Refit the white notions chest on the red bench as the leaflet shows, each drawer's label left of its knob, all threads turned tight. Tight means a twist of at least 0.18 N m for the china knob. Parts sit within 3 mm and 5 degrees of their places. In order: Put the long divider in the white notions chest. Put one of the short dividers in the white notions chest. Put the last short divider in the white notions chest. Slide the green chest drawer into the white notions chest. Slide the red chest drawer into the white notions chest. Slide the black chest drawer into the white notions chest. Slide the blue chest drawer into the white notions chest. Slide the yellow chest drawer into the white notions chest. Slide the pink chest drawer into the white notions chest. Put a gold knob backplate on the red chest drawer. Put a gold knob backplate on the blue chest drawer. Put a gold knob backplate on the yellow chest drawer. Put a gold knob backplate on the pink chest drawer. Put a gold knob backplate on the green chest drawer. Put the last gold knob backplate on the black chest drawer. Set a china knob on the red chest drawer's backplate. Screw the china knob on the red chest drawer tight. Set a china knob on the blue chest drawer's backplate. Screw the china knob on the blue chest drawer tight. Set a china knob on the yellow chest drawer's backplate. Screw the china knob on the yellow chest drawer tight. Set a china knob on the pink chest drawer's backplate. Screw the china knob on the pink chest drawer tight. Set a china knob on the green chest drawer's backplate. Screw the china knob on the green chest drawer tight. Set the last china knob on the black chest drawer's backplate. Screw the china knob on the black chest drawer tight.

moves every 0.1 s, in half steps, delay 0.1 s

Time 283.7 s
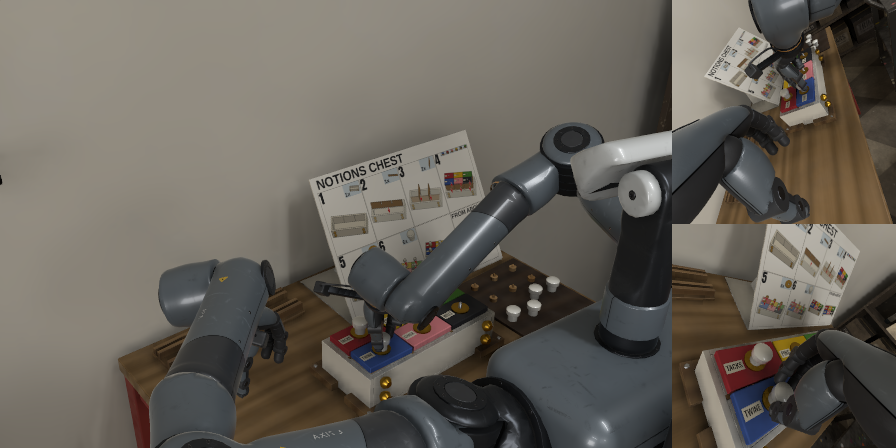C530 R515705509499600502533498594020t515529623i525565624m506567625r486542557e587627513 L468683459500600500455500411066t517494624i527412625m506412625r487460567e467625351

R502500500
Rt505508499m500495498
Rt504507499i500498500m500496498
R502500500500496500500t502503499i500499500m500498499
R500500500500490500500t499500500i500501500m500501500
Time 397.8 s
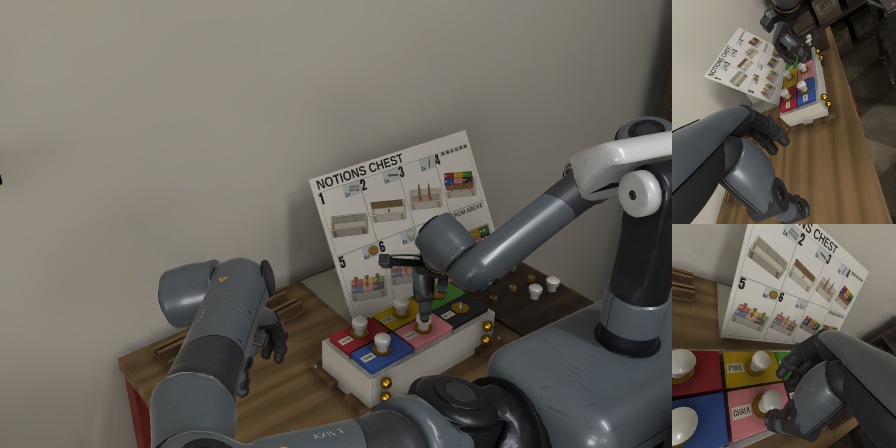C530 R536698524500600502508498600039t516519623i526574625m506575625r487540566e620626518 L468683459500600500455500411066t517494624i527412625m506412625r487460567e467625351

R578492560500456500500
R580496561500456500500 L504498502
R578500560500454500500
R576500560500454500500
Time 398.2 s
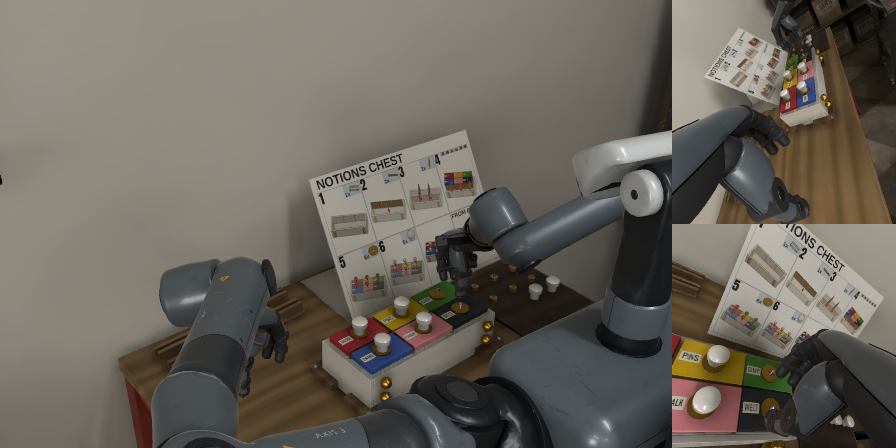C530 R553695536500600502477499597040t517519623i526575625m506575625r487540566e647626511 L469683459500600500455500411066t517494624i527412625m506412625r487460567e467625351

R576498560500454500500
R576498560500454500500 L498500500
R576500560500456498500 L500500500
R576500562500454498500
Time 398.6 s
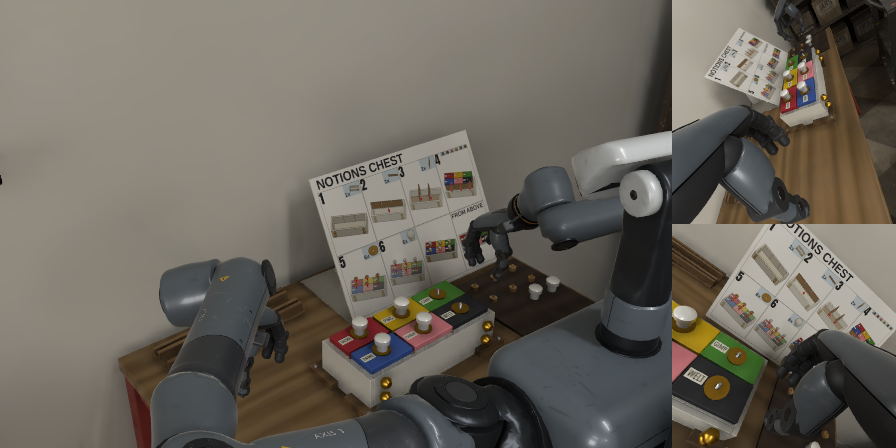C530 R571695549500600501444499583040t517519623i526575625m506575625r487540566e667627496 L468683459500600500455500411066t517494624i527412625m506412625r487460567e467625351

R576500562500454498500
R576498560500454500500
R576498560500454500500
R572506558502454500500
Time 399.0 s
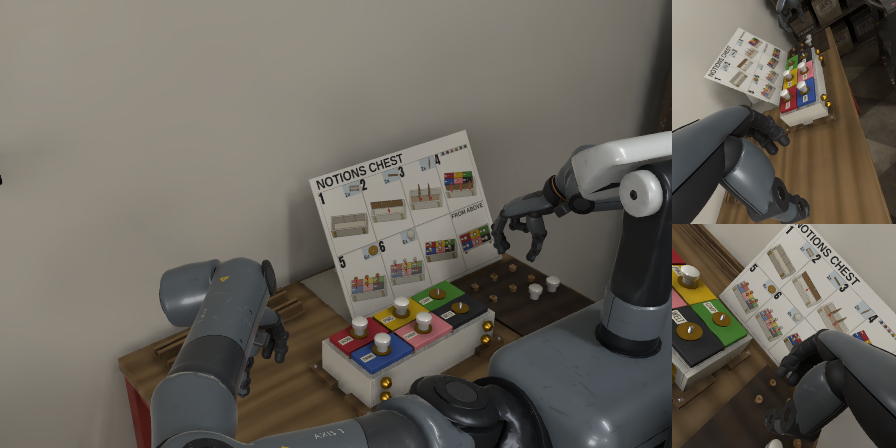C530 R589695562501600501420500560040t517519623i526575625m506575625r487540566e672627490 L468683459500600500455500411066t517494624i527412625m506412625r487460567e467625351

R561530548500460500500
R545554535500470500500
R521576517500484500500e475504529
R506580504
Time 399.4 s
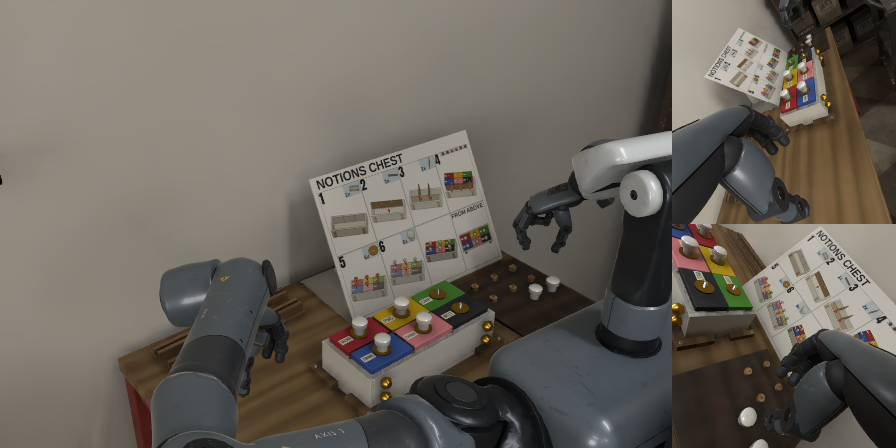C530 R603701573500600502406500535040t517519623i526575625m506575625r487540566e669627494 L469683459500600500455500411066t517494624i527412625m506412625r487460567e467625351

R498564500
R500548496
R500522498 L500500500
hold
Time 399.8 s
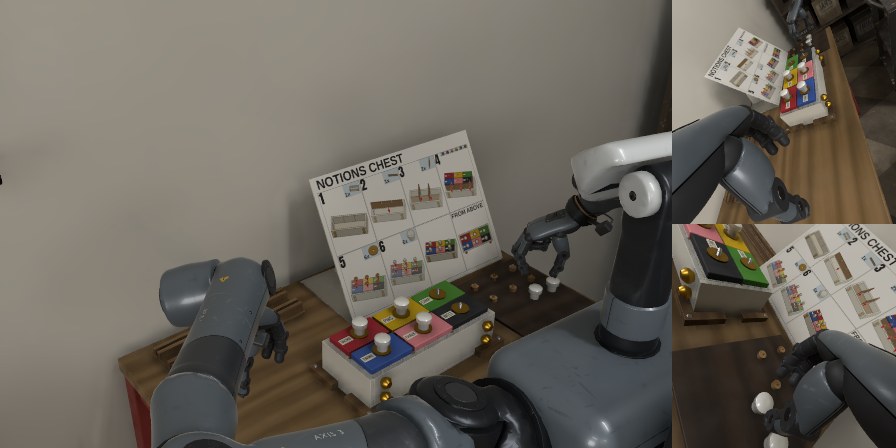C530 R603716573501600502405500533040t517519623i526575625m506575625r487540566e665629499 L468683459500600500455500411066t517494624i527412625m506412625r487460567e467625351

hold
hold
hold
R500520500
R500542500
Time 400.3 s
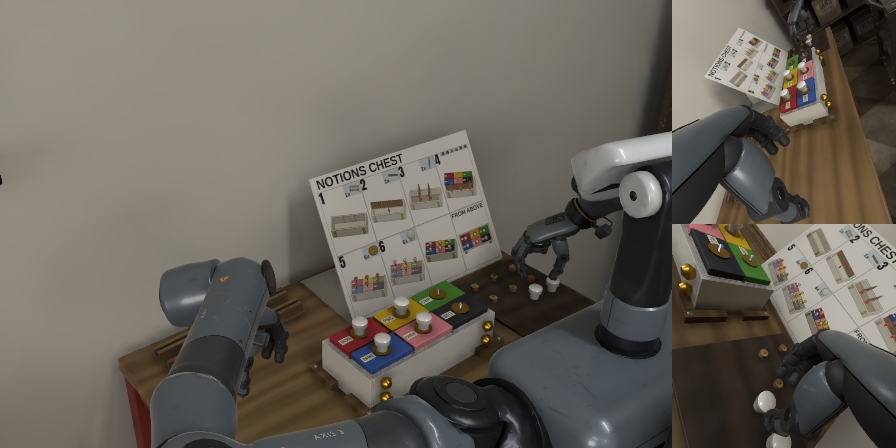C530 R603717573501600502406500533040t517519623i526575625m506575625r487540566e665629499 L468683459500600500455500411066t517494624i527412625m506412625r487460567e467625351

R500548502
R498540502
R500524500
R500508498
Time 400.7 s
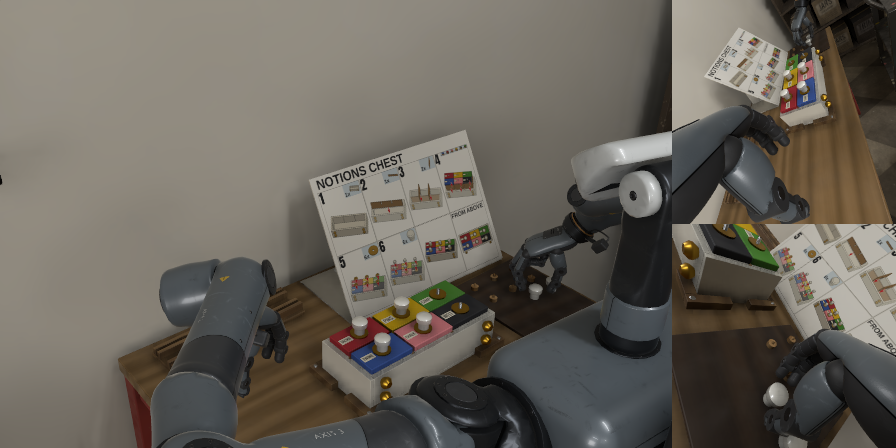C530 R603726574501600502405500533040t517519623i526575625m506575625r487540566e662631502 L468683459500600500455500411066t517494624i527412625m506412625r487460567e467625351

hold
hold
Rt500503500i500497500m500497500
Rt500505500i500495500m500495500
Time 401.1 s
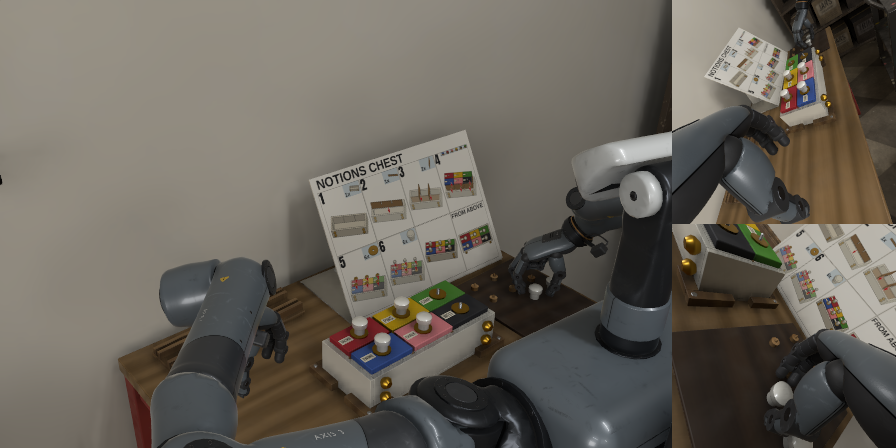C530 R603727574501600502405500533040t517519623i526575625m506575625r487540566e662632502 L468683459500600500455500411066t517494624i527412625m506412625r487460567e467625351

Rt500505500i500495500m500495500
Rt500504500i499495500m500495500
Rt500504500i499495500m500495500
Ri499495500m500495500
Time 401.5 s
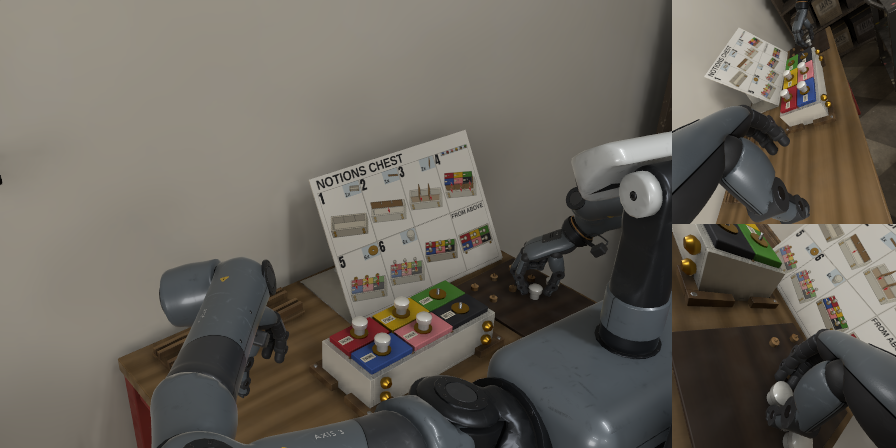C530 R603727574501600502405500533028t517524623i525568625m506569625r487540566e662632502 L468683459500600500455500411066t517494624i527412625m506412625r487460567e467625351

Rt500504500i499494500m500495500
Rt500499500i500499500m500495500
Rt500501500i500498500m500499500
Rt501505499i500497499m500499499r500500499
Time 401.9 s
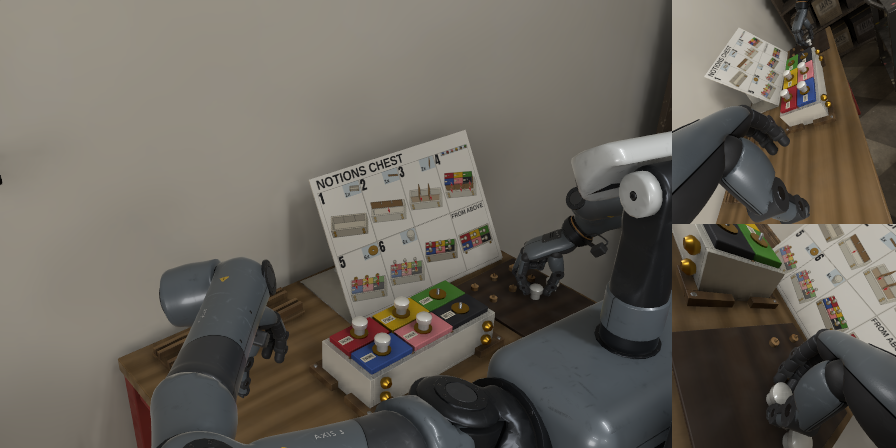C530 R603727574501600502405500533023t517524624i525565625m506564625r487540566e662632502 L468683459500600500455500411066t517494624i527412625m506412625r487460567e467625351

Rt501509498i500496499m500499499r500500497
Rt501507499i500497499
Rt501507499i500496499m500497499r500500497
Rr500500497
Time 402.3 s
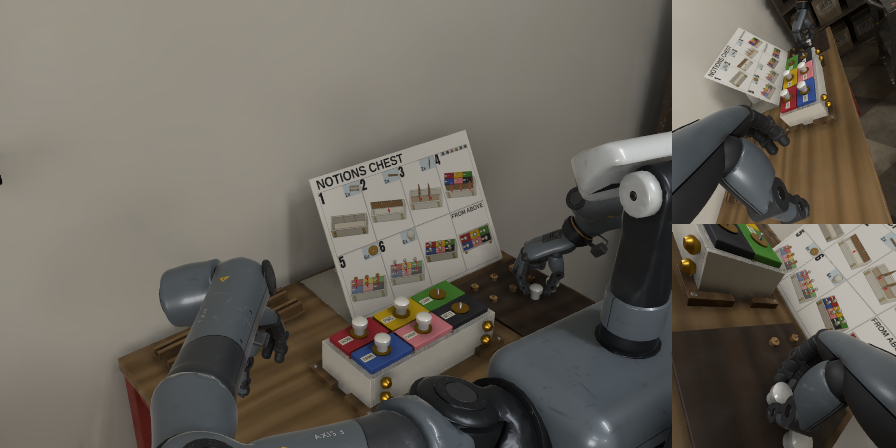C530 R603727574501600502405500533022t517526623i525564625m506564625r487540564e662632502 L468683459500600500455500411066t517494624i527412625m506412625r487460567e467625351

Rr500500497
hold
Rr500501498
R500496500i500495499
R500474500t501507499r500501498
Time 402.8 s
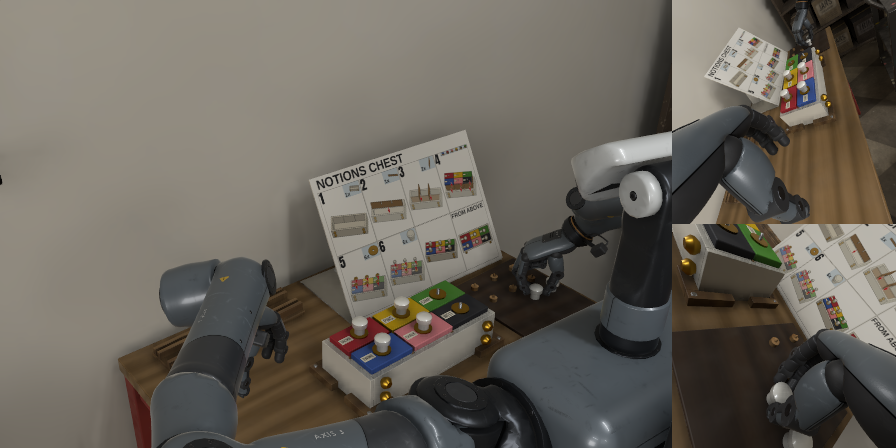C530 R603727574501600502405500533022t517526624i525564625m506564625r487540560e662632502 L468683459500600500455500411066t517494624i527412625m506412625r487460567e467625351

R500450500r500501498
R500430500t501508498m500497499
R502416500r500501499
R500412500
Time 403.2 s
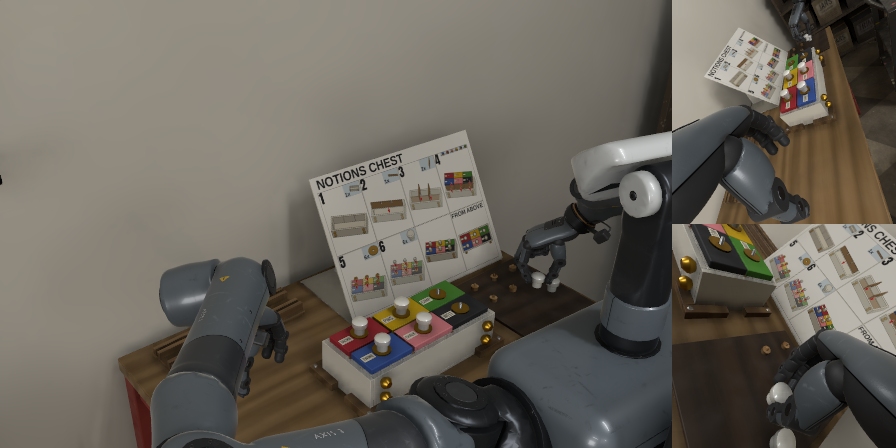C530 R603717574501600502406500533021t517526624i525564625m506564625r487542558e665630499 L468683459500600500455500411066t517494624i527412625m506412625r487460567e467625351

R500410500500498498500
R494412498500494498500t501508498
R484416494500488500500m500496499r500500499
R457446479498468500500
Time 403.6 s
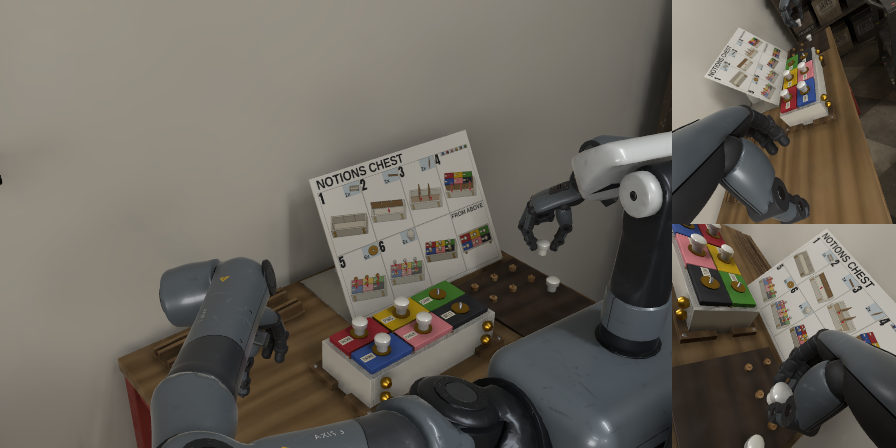C530 R603698573501600502405500531021t517526623i525564625m506564625r487542557e668627494 L468683459500600500455500411066t517494624i527412625m506412625r487460567e467625351

R429478466498448500500e461488537
R413496463500438500500e444486548 L498500500
R411500463500436500500
R415502459498436500500
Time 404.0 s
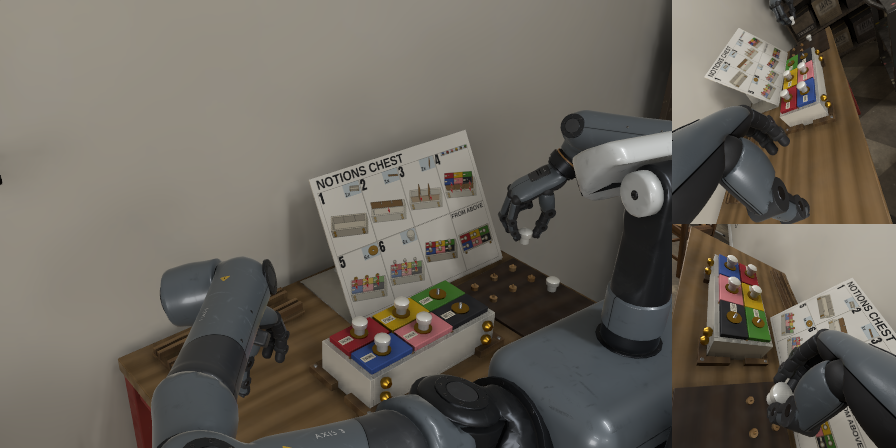C530 R589690568500600502400500497021t517526623i525564625m506564625r486542557e661624500 L468683459500600500455500411066t517494624i527412625m506412625r487460567e467625351

R419500459498438500500 L502500500
R419500459500438500500
R417500459500438500500
R417502461498438500500e411506535 L498500500
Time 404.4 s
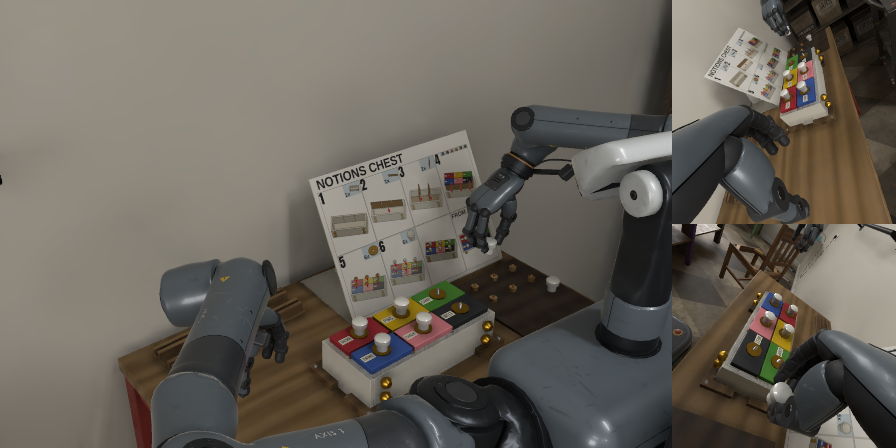C530 R570690559500600502413501451021t517526623i525564625m506564625r486542557e646625511 L469683459500600500455500411066t517494624i527412625m506412625r487460567e467625351

R419504461498440500500e405506531
R427520466500446500500e413516523
R441542472500456500500e425526518
R467552483500476500500e454528513
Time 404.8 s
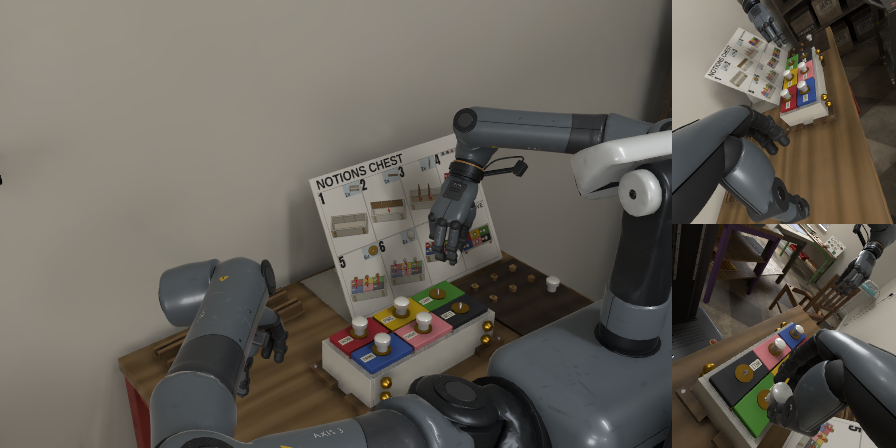C530 R552692552500600502444502417021t517526623i525564625m506564625r486542557e627628518 L468683459500600500455500411066t517494624i527412625m506412625r487460567e467625351

R490548496500492502500e482518505
R502530500e496508502
Re502502500
hold
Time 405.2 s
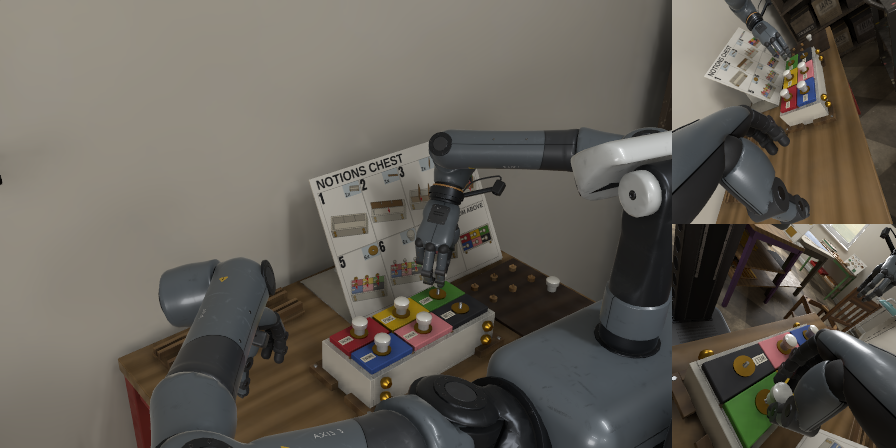C530 R547702550500600501454501411021t517526623i525564625m506564625r486542557e620632520 L468683459500600500455500411066t517494624i527412625m506412625r487460567e467625351

hold
R500502500
R500506500498500500500
R500506500
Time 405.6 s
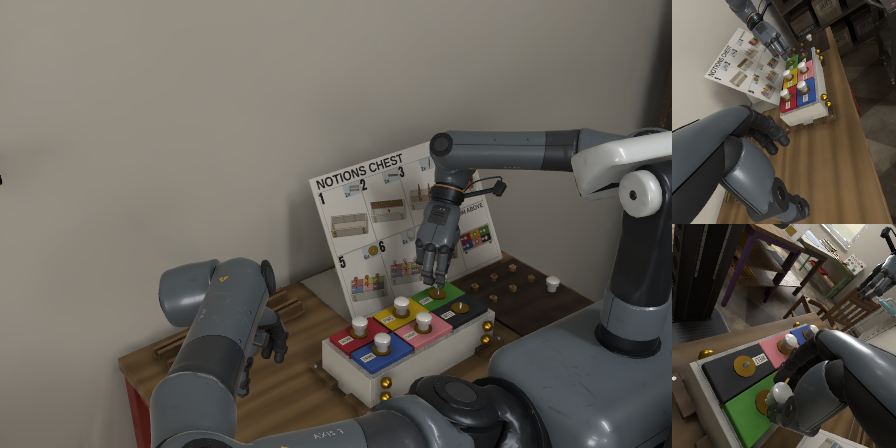C530 R547702550500600502454501411021t517526623i525564625m506564625r486542557e620632520 L468683459500600500455500411066t517494624i527412625m506412625r487460567e467625351

R500506500
R500506500
R500508498
R500508500
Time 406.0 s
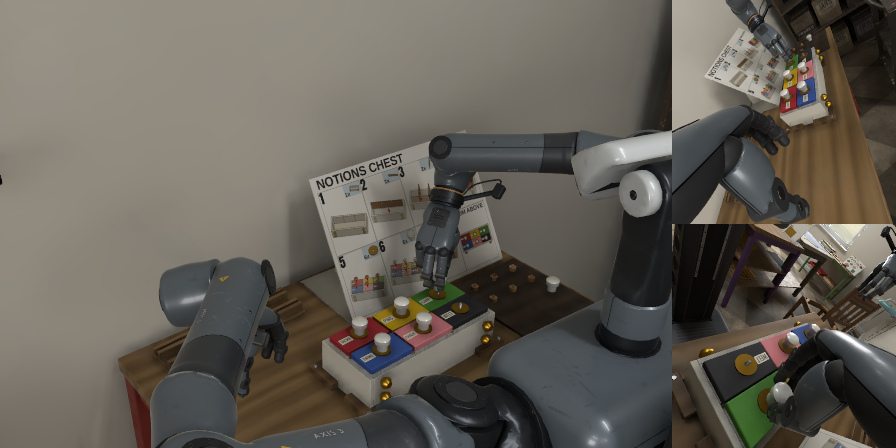C530 R547703550500600501454501411021t517526623i525564625m506564625r486542557e620633520 L468683459500600500455500411066t517494624i527412625m506412625r487460567e467625351

R500508500
R502506500
R502506500
hold
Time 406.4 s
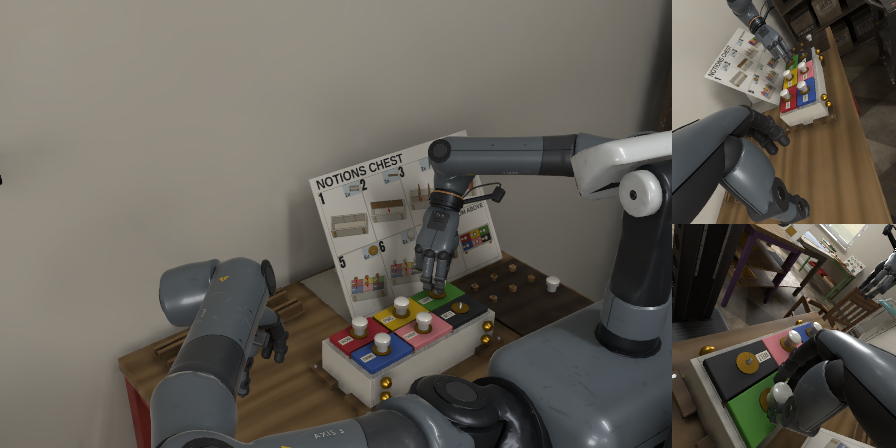C530 R547705550500600501454501411021t517526623i525564625m506564625r486542557e620634520 L468683459500600500455500411066t517494624i527412625m506412625r487460567e467625351

hold
hold
hold
R500500500502528500500
R498500500502558498500
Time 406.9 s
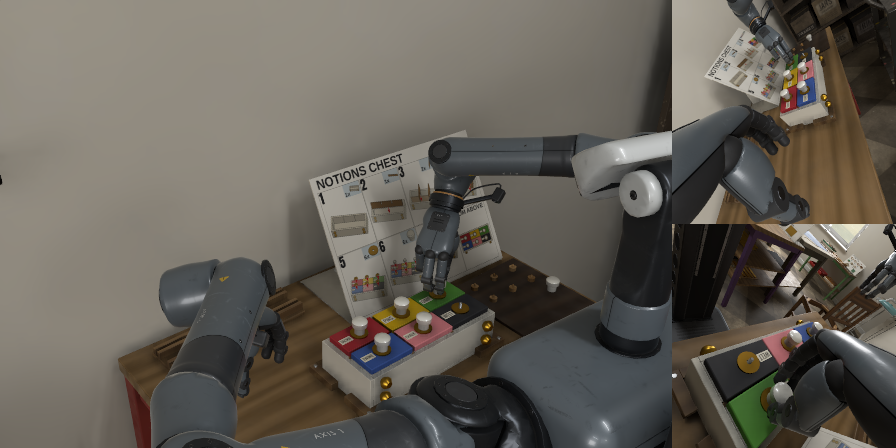C530 R547705550500600501451501413021t516526623i525564625m506564625r486542557e620634520 L468683459500600500455500411066t517494624i527412625m506412625r487460567e467625351

R500500498502578500500e565468484
R500500500502590500500
R500500500500596500500
R500500500500594500500e549452470
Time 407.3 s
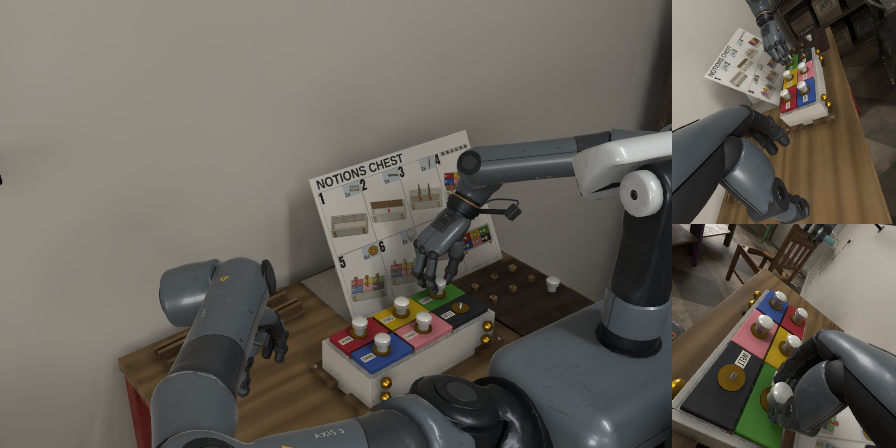C530 R547705550501600502410502457021t516527623i525564625m506564625r486542557e633628517 L468683459500600500455500411066t517494624i527412625m506412625r487460567e467625351

R500502500502578502500
R500502500502562502500
R500502500500554500500e489442478
R502502502500550500500e473436477
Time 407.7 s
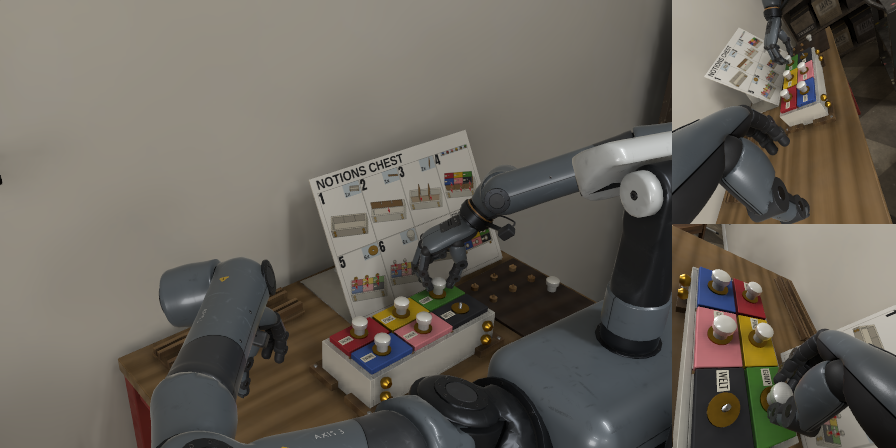C530 R547705550500600502401499511021t516527623i525564625m506564625r486542557e640618511 L468683459500600500455500411066t517494624i527412625m506412625r487460567e467625351

R502502502502542500500e479452481
R502502498500538500500e500488492
R500502498498536500500e524524505
R500500500500536500500
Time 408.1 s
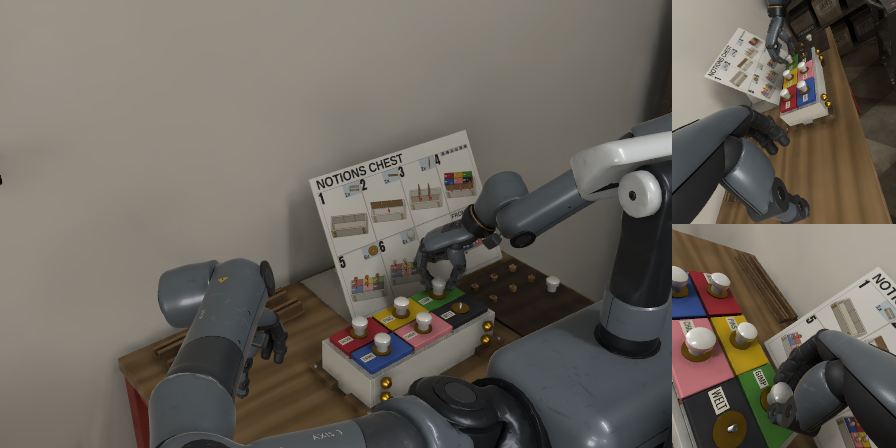C530 R546705549500600502409499541021t516527623i525564625m506564625r486542557e637609507 L468683459500600500455500411066t517494624i527412625m506412625r487460567e467625351

R498500500500540500500e532548513
R498500500500562500500e521552517
R500500502500584500500
R498500502502594500500
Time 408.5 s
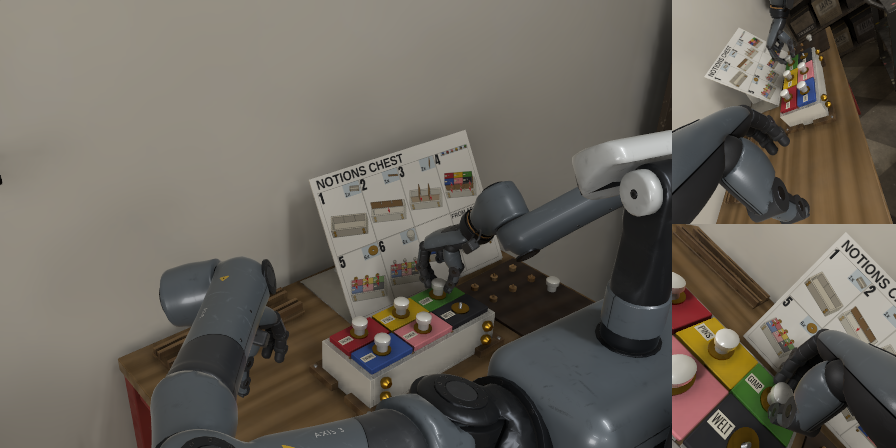C530 R547705549500600501432499573021t516527623i525564625m506564625r486542557e643618510 L468683459500600500455500411066t517494624i527412625m506412625r487460567e467625351

R496500502502598500500
R496500502500598500500t503508499e419494519
R498500502500598500500
R498500502500596498500e408494511
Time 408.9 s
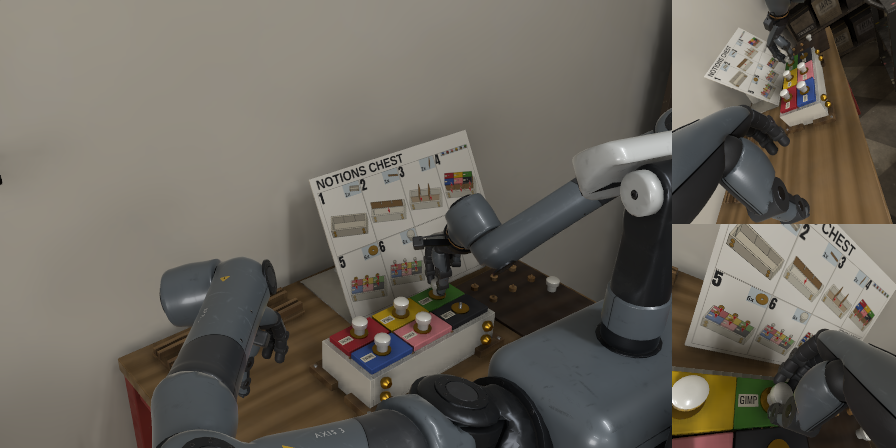C530 R546705549499600501498499600021t516526623i525564625m506564625r486542557e631620514 L469683459500600500455500411066t517494624i527412625m506412625r487460567e467625351

R498500502500596498500
R498500500500598498500e412506503
R498500498498590498500 L500500500
R498500498498556498500
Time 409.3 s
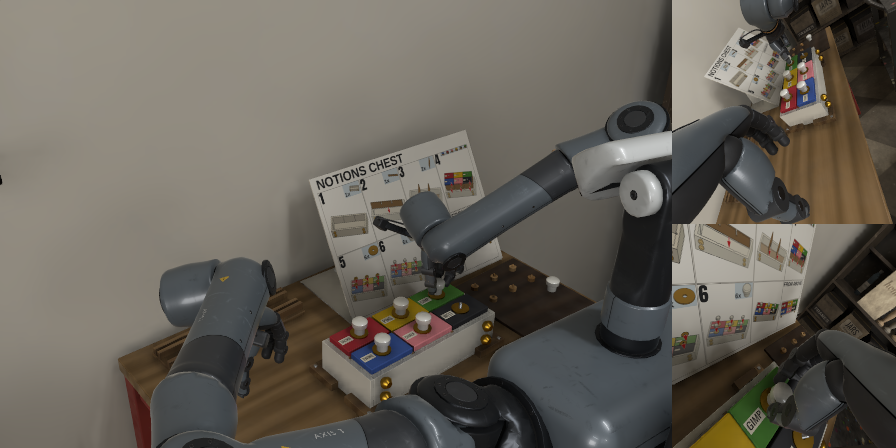C530 R546705550499600502565499576021t516527624i525564625m506564625r486542557e613620516 L468683459500600500455500411066t517494624i527412625m506412625r487460567e467625351

R500500498
hold
hold
R500498500500494500500t502506499m500497499
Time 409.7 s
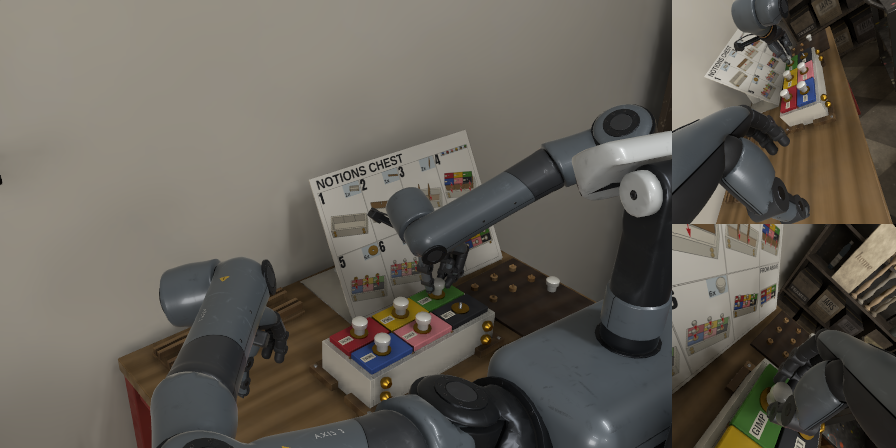C530 R546705549499600502576499565021t517527624i525564625m506564625r486542557e608621516 L468683459500600500455500411066t517494624i527412625m506412625r487460567e467625351

R500498500500484500500t500502500i500499500m500499500
R502498500500462500500t500499500i500501500m500501500
R502498500500436500500i500501500m500502500e546486497
R500498498500414500500t500498500i500502500m500502500
